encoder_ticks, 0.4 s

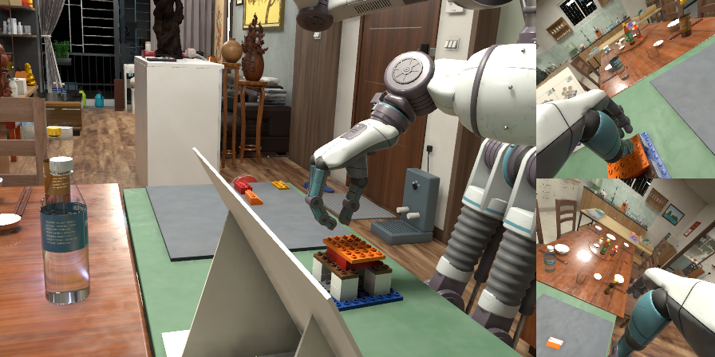R joints 74 47 -47 119 54 -101 53, 639 -187 515, 0 -1 -100, 100 0 0, 119, tips 21 -14 152, 30 130 154, 6 130 155. L joints 18 58 -39 127 17 -74 67, 500 285 123, -1 0 -100, -98 -20 1, 12, tips 22 -42 153, 33 -74 154, 9 -74 155. Torso joints 566. Camera 779 1088 398, -19 -95 -25, -98 18 5
2893,2578,1519,3402,2664,897,2653,119,21,-14,152,30,130,154,6,130,155,2252,2710,1608,3489,2244,1206,2805,12,22,-42,153,33,-74,154,9,-74,155,566

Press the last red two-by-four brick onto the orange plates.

2894,2579,1519,3402,2664,897,2653,119,21,-14,152,30,130,154,6,130,155,2321,2560,1539,3472,2167,1085,2795,12,22,-42,153,34,-74,154,9,-74,154,566
